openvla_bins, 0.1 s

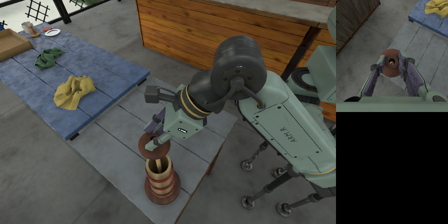R -35 60 405, -53 50 68, 9 -77 63, 33. Base. Camera 736, -4 -63 -77

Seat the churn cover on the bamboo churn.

129 131 130 128 128 128 56 128 128 128
